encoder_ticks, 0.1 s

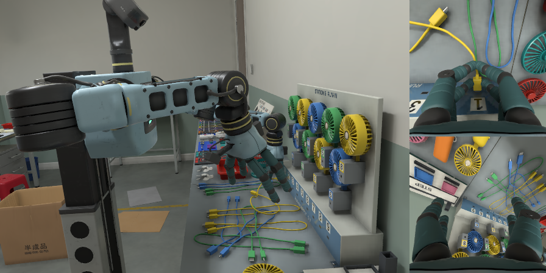R joints 69 98 -64 131 96 -72 -91, 392 -326 1039, 28 19 -94, -56 83 0, 112, tips 19 -66 131, 19 66 131, -19 66 131, -19 -66 131. L joints 62 34 -73 71 68 -86 -56, 544 223 845, -3 3 -100, 2 100 3, 0, tips 18 2 131, 19 -7 132, -19 -13 130, -19 13 131. Torso joints 728. Base. Camera 294 -963 1288, -1 98 -22, 100 0 -7
2832,3169,1323,3540,3142,1223,1014,112,19,-66,131,19,66,131,-19,66,131,-19,-66,131,2758,2435,1216,2858,2819,1071,1409,0,18,2,131,19,-7,132,-19,-13,130,-19,13,131,728,0,0,2048

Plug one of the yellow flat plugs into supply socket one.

2831,3161,1323,3534,3139,1221,1015,112,19,-66,131,19,66,131,-19,66,131,-19,-66,131,2762,2421,1216,2830,2817,1075,1396,0,18,-31,104,19,39,88,-19,32,93,-19,-33,92,728,0,0,2048
